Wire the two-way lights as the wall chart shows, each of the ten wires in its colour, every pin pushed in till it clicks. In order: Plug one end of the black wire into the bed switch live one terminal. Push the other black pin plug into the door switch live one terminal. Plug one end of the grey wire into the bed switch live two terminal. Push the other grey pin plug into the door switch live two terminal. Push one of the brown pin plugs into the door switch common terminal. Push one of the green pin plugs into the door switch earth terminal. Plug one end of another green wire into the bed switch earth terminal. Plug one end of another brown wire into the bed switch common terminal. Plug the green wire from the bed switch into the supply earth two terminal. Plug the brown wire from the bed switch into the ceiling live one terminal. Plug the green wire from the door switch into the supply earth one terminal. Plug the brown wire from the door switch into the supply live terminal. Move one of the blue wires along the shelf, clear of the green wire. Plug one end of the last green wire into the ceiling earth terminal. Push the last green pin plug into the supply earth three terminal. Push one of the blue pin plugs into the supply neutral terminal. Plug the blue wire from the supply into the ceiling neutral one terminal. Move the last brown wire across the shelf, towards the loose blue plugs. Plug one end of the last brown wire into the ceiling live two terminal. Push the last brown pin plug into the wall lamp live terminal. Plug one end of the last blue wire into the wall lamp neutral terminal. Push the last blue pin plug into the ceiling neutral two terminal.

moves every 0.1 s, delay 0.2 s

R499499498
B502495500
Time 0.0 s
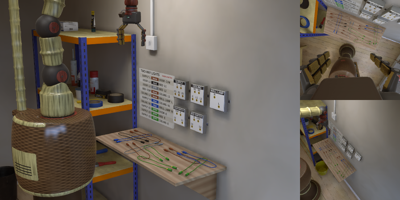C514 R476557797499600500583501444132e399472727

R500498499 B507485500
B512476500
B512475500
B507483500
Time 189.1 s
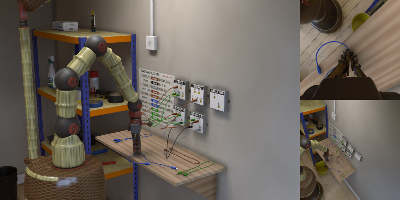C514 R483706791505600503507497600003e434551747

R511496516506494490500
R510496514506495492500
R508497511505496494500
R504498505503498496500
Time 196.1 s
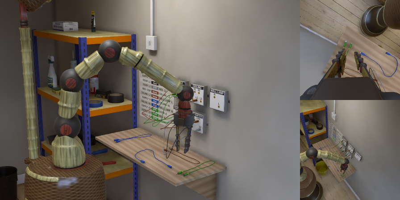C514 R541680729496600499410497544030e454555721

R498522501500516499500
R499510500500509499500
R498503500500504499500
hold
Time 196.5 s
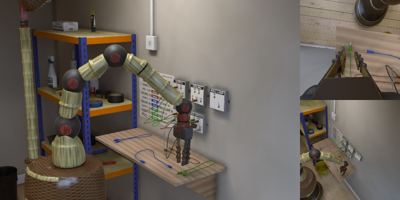C514 R540694729497600499431499573030e459560722

hold
hold
hold
hold
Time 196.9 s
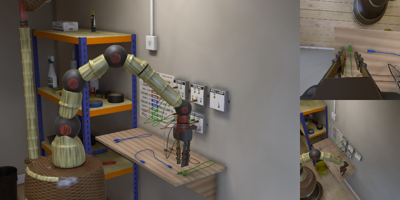C514 R540696729498600499434500575030e460560722

R497498500
hold
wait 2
R499505500500500500488
R500513501
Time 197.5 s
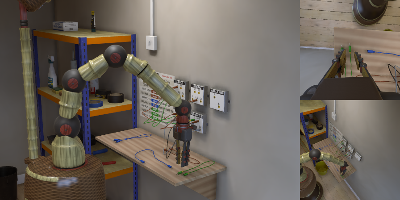C514 R540696729498600499434500575030e459560722

R500522501500499500500
R500525501
R499520501
R499511500
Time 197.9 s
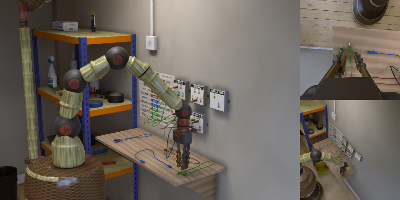C514 R540701730497600499433499575024e463563723

R499503500
hold
hold
R498501500500500500491
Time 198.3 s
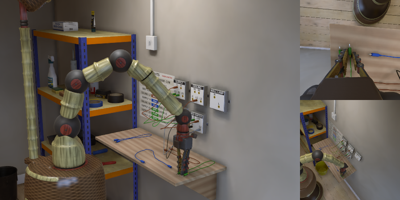C514 R540707730498600499433500574018e465566723

R498501500500500500491
R498501500500500500491
hold
hold
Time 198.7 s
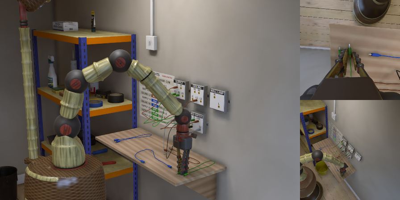C514 R540707730498600499433500574018e465566723

R499501500500500500485
hold
hold
hold
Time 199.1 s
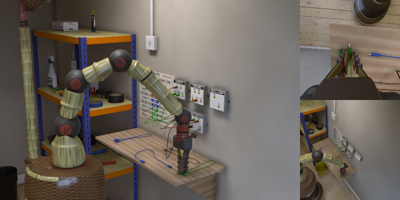C514 R541707730498600499433500574011e465566723

hold
hold
R498500500500500500500
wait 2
R499493500
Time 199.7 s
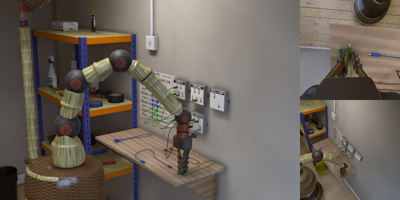C514 R541707730498600498433500574010e465566723

R499484501
R500467501
R500453501500499500500
R500447500500493500500
